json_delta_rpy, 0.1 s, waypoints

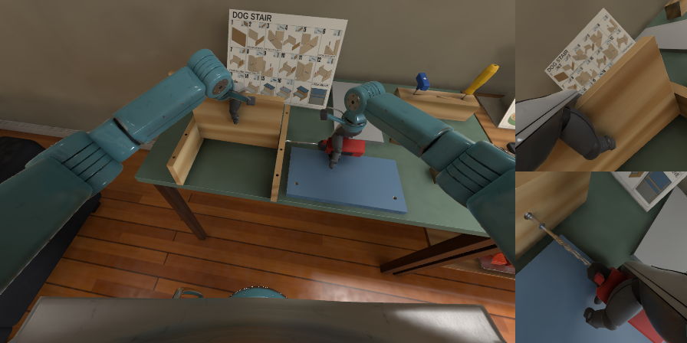R 533 -231 827, -60 13 -79, 76 -19 -62, 0, tips 20 22 123, 20 40 108, 6 30 86. L 630 68 937, 3 0 -100, -98 19 -3, 11, tips 14 -22 124, 21 -48 125, 4 -48 125. Base. Camera 134 1 1366, 56 1 -83, 2 -100 0

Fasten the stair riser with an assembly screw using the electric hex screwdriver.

{"right": {"position": {"x": 0.0, "y": 5.9, "z": 2.1}, "rotation": {"roll": -0.5, "pitch": 0.8, "yaw": 0.7}, "thumb": {"thumb_x": 4.2, "thumb_y": 25.9, "thumb_z": -4.1}, "index": {"index_x": 0.0, "index_y": -8.5, "index_z": -5.2}, "middle": {"middle_x": 0.8, "middle_y": -5.4, "middle_z": -13.9}}, "left": {"position": {"x": -1.7, "y": -5.4, "z": 1.9}, "rotation": {"roll": -0.4, "pitch": 0.1, "yaw": -0.5}, "grip": 0.00, "thumb": {"thumb_x": 4.9, "thumb_y": -45.0, "thumb_z": -21.0}, "index": {"index_x": -2.6, "index_y": 28.1, "index_z": -17.0}, "middle": {"middle_x": 1.8, "middle_y": 16.0, "middle_z": -10.1}}, "base": {"forward": 0.1, "left": -0.7, "turn_left": 0.0}}
